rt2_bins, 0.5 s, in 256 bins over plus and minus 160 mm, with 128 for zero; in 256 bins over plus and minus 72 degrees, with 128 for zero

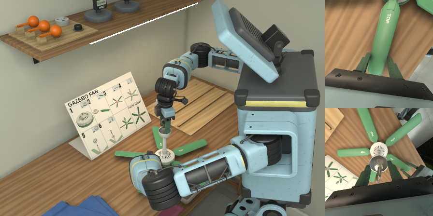R 418 -40 206, 1 0 -100, -62 78 -1, 48. L 439 156 27, 11 -33 -94, -99 8 -14, 48. Base. Camera 81 1058 1098, 25 -79 -57, -95 -31 0

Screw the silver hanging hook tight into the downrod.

0 128 128 128 128 128 131 237 128 128 128 128 128 128 143 128 128 128
